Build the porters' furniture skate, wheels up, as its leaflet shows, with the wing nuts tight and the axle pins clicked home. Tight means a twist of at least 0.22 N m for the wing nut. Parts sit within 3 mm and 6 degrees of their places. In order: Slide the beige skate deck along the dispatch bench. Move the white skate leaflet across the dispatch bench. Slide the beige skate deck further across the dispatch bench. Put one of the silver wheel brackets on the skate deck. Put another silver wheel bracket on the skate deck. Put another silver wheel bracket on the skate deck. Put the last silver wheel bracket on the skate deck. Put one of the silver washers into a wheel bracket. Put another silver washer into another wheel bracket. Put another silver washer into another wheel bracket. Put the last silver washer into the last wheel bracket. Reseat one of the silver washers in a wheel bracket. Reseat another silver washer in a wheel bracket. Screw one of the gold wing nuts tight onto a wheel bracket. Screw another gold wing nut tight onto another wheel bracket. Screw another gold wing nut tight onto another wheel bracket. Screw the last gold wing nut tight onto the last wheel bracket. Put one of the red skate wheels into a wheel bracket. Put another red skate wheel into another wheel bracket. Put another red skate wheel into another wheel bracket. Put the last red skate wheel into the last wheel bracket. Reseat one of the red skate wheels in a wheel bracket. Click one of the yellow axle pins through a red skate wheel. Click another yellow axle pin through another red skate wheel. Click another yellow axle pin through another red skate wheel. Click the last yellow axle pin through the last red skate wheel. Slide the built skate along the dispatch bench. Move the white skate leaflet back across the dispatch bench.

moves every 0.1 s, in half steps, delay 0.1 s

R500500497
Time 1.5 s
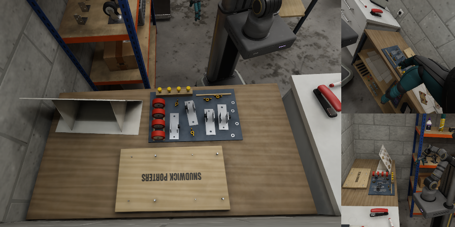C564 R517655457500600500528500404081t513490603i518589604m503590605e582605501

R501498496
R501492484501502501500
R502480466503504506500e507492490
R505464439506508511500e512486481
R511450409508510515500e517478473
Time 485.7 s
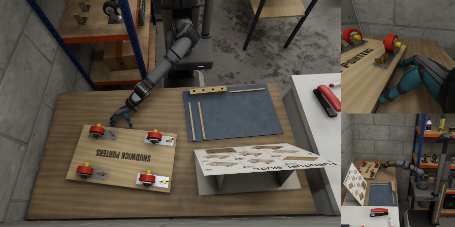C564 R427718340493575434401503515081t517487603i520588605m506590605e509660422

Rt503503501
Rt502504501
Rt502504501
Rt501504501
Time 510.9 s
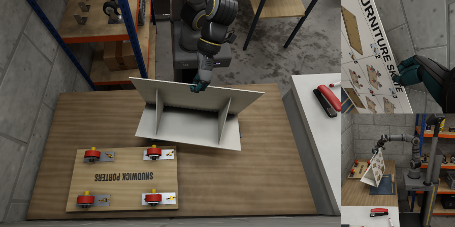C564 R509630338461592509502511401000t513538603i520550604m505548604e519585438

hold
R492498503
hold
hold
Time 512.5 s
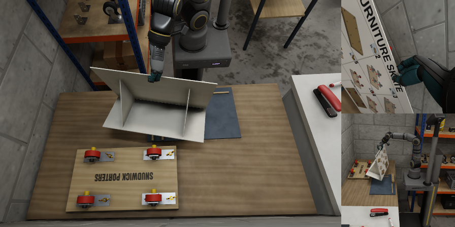C564 R475629348461592509500510401000t513538603i520550604m505548604e521585441

R399498524
R398498526501502503500t498509496i499496499
R398498526
R399500524500502500500
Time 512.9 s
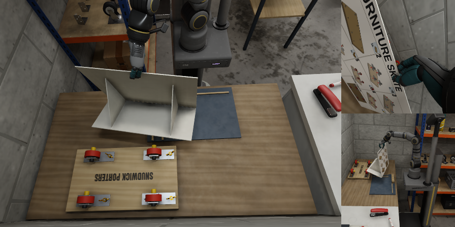C564 R459629352461592510499510401000t513538603i520550604m505548604e516585440

R399500524500502500500
R402498523500504500500
R407498522
R414498523
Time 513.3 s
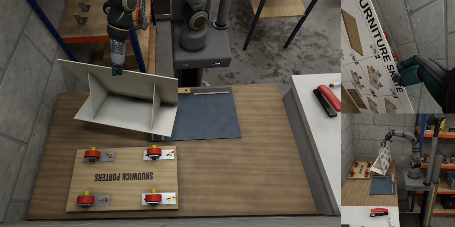C564 R443629356461592511498511401000t513538603i520550604m505548604e507586437

R419498521
R422498520
R424498519500502500500
R424498519
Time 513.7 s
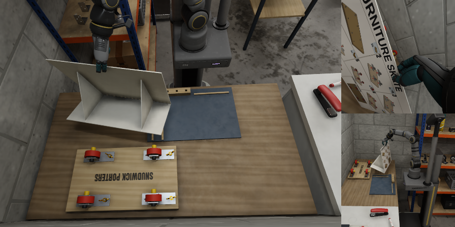C564 R432629359462592511497511401000t513538603i520550604m505548604e502587436

R426498520
R432498518499502502500
R436498519497500501500
R442498517e458518503
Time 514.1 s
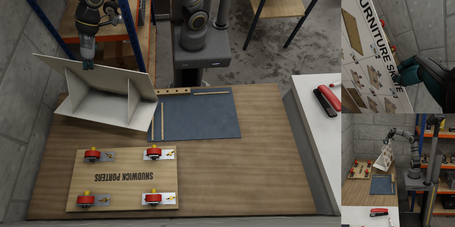C564 R420629362462592511496511401000t513538603i520550604m505548604e495589435

R447498515496500500500
R447498515
R450498514495500502500
R450498514
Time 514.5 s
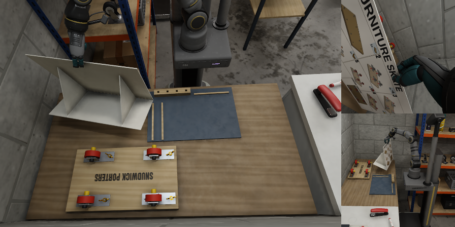C564 R411629365462592510496509400000t513538603i520550604m505548604e487593435

R452498513495500502500
R452498513
R451498515496500500500
R451498515496498500500
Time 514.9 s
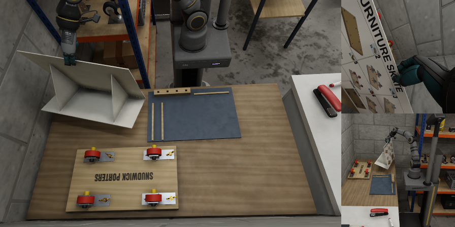C564 R404629367461592508496507400000t513538603i520550604m505548604e483595435

R452498513
R466498509
R479498505497500501500
hold
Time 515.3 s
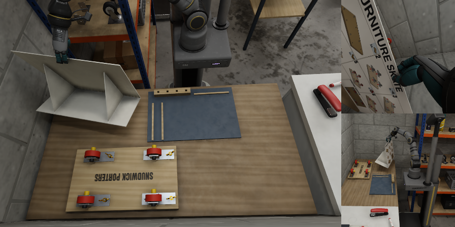C564 R397629369462592506497505400000t513538603i520550604m505548604e478599434

hold
hold
hold
hold
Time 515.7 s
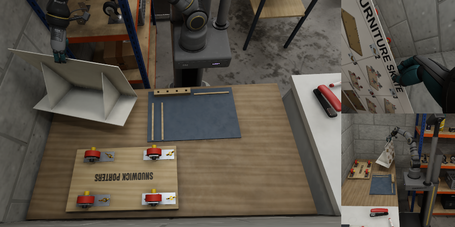C564 R396629370461592505497504400000t513538603i520550604m505548604e477599434

hold
R505498498
hold
hold
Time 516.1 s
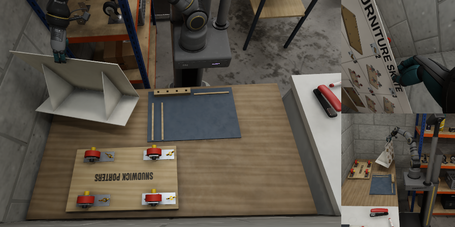C564 R396629370461592505497504400000t513538603i520550604m505548604e477599434

hold
hold
R501500489498490499500
R499504479498480499500
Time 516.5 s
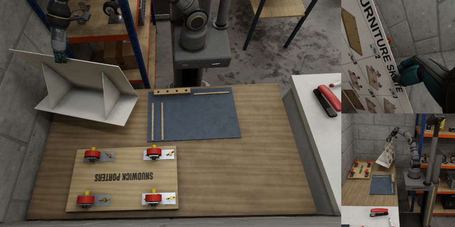C564 R396629369461592505497504400000t513538603i520550604m505548604e477599434

R499516477498478499500
R499528479498482499500
R501538489
R503544495
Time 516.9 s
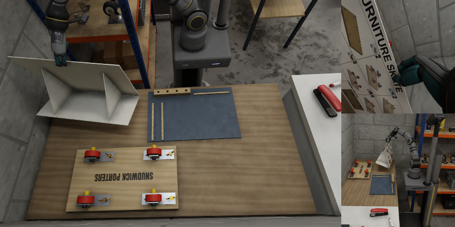C564 R396632366462592501507503400000t513538603i520550604m505548604e474602433

R502546496
R503548499
R501548498
R502548501
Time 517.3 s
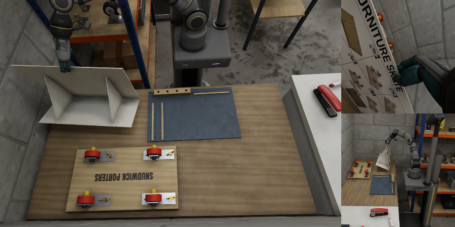C564 R396640366462592500508503400000t512538603i520550604m505548604e474601435

R503548499
R502548496
R501544489497498501500
R499540479496496500500
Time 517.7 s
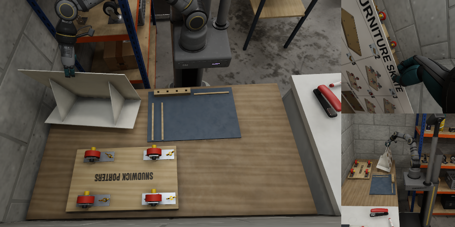C564 R396647366462592500508503400000t512538603i520550604m505548604e474602436

R500532466494492499500
R499522454492490498500
R498522447493488496500
R497522444491486495500
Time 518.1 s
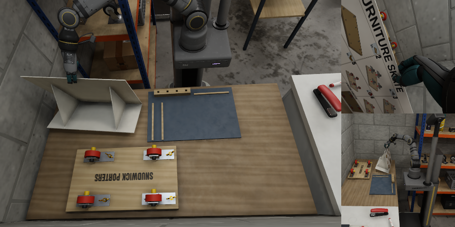C564 R396651361462592495512500401000t511539603i520550604m505549604e471605434

R497522446492486494500
R497522449492486494500
R496522451494488495500t501507497i499494498m500492496
R498522452493488496500
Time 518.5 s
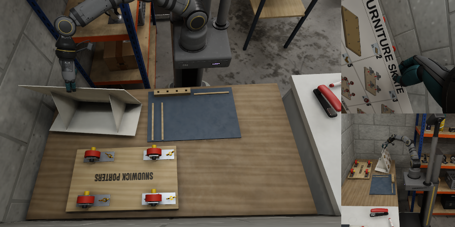C564 R395654353465593489518495402000t511539602i520551605m505549605e466612429

R497522453493488496500
R498522456493490496500
R499518468496492495500
hold
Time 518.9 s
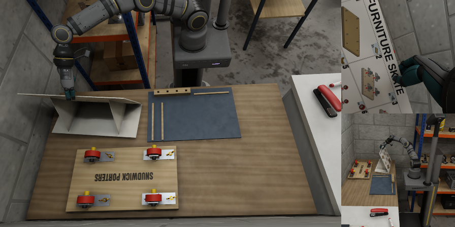C564 R395656346467593484523492403000t511538602i520552605m505549605e464617426

hold
R501502498498498499500
hold
R500500500
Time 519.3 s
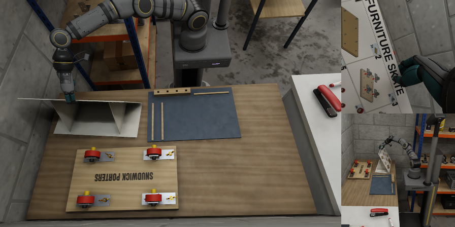C564 R395658344469593483525491404000t511538603i520552605m505549605e463620423

Rt501506498i499494498m500494497
Rt500502499i500498499m500498499
R499502497498498499500t500499500i500501500m500501500
Rt500498500i500501500
Rt500497500i500501500m500502499
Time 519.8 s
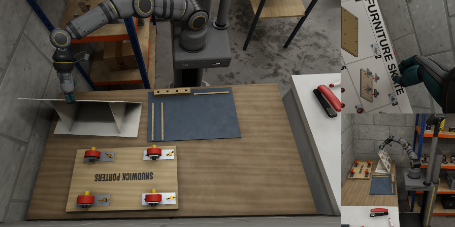C564 R395658344469593483525490404003t512537602i520554605m506551605e463621423

Rt500497500i500501500m500502499
R502496501t500491501i500505500m500506500
R507480504t500482501i500512500m500511500
R514460507t501479502i500519500m500515501
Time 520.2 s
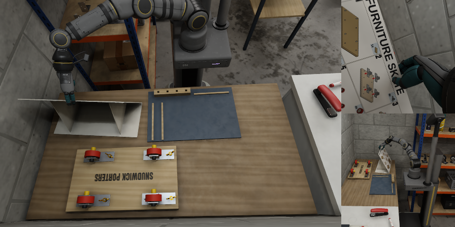C564 R395658344469593482525490404014t511531603i520559605m506555605e463621423

R519444510t501484501i499517499
R523436512i500506500m499507500
R527436517i500497500m499502500
R535440523t500498500i500493501m500499500
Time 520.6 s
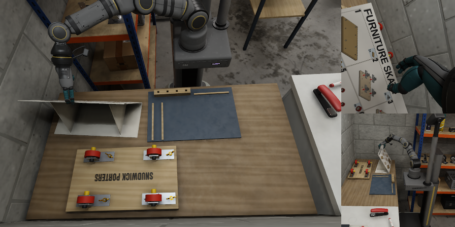C564 R397650345469593482525490404047t512513604i520575605m505569605e465615425

R553454541i500494500
R573472559
R588488573
R594496579
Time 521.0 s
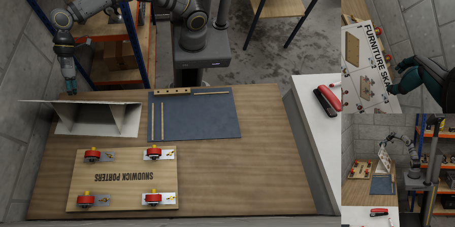C564 R403644350469593482525489404044t512511604i520568605m506568605e470607432

R593498576
R584498569
R561500548
hold
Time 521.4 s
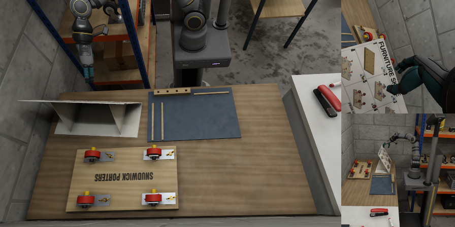C564 R418643363469593481525489404044t512511604i520568605m506567605e487592444

hold
hold
hold
hold
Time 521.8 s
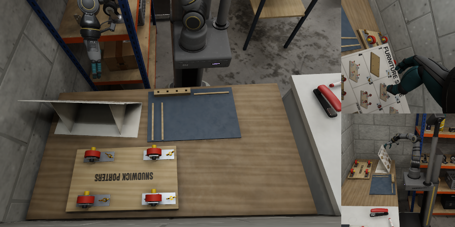C564 R421643365469593482525490404044t512511604i520568605m506567605e489591444

hold
hold
hold
hold
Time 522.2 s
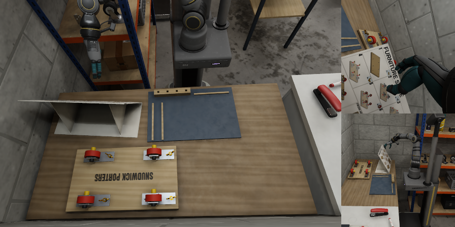C564 R421643365469593482525490404044t512511604i520568605m506567605e489591444

hold
hold
hold
hold
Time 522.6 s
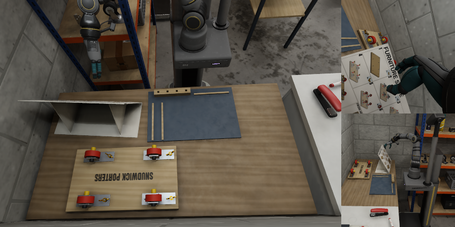C564 R421643365469593482525490404044t512511604i520568605m506567605e489591444

done
